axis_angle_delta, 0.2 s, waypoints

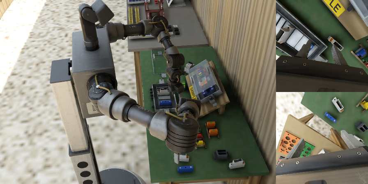R 396 -349 228, 0 0 -100, 75 66 0, 110. L 518 182 104, 17 7 -98, 38 -92 0, 62. Base. Camera 97 -1163 1329, 10 76 -65, 98 -17 -5

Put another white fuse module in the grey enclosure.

right position: 0.0 -0.1 0.0; rotation: 0.97 0.22 0.03 0.1
left position: 1.9 -4.4 -0.4; rotation: -0.03 0.09 -1.00 19.0
base: 0.0 0.0 0.0
